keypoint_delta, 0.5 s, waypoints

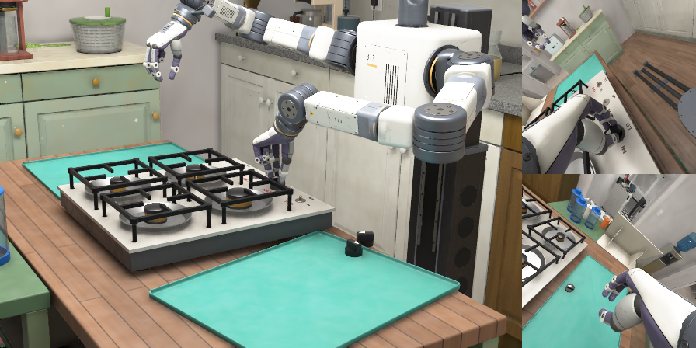R -245 363 2014, 0 100 0, -85 0 -52, 21, tips 15 28 124, 24 65 125, 6 65 125, -10 41 65, -21 39 60. L 45 538 1712, 0 100 2, 51 2 -86, 10, tips 15 -32 124, 23 -57 125, 6 -57 126, -10 -43 56, -22 -42 51. Base. Camera 628, 0 30 95, 100 -1 0

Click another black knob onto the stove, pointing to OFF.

R501500500503500503496500498t500500500i500500500m500500500r500500499l500500500 L512458487515501473488500528t500514500i500483500m500482500r500502506l500502505 B500500500
